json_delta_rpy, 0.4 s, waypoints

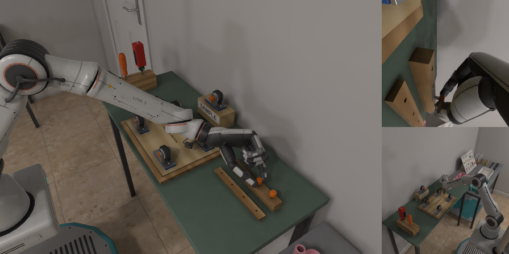R 743 -369 53, -2 -88 -48, 99 -10 14, 1, tips 22 50 176, 23 82 178, 9 61 102, -14 57 90, -30 56 82. Base. Camera 321 -718 665, 39 68 -62, 85 -52 -3

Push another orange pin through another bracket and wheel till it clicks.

{"arm": {"position": {"x": 0.1, "y": 0.4, "z": 10.0}, "grip": 0.00, "thumb": {"thumb_x": 2.9, "thumb_y": 28.5, "thumb_z": -10.8}, "index": {"index_x": 4.7, "index_y": -27.2, "index_z": -11.6}, "middle": {"middle_x": 0.0, "middle_y": 0.4, "middle_z": -7.0}, "ring": {"ring_x": -0.4, "ring_y": 1.0, "ring_z": -6.6}, "little": {"little_x": 0.7, "little_y": 1.9, "little_z": -5.3}}, "base": {"forward": 0.2, "left": 0.0, "turn_left": 0.0}}
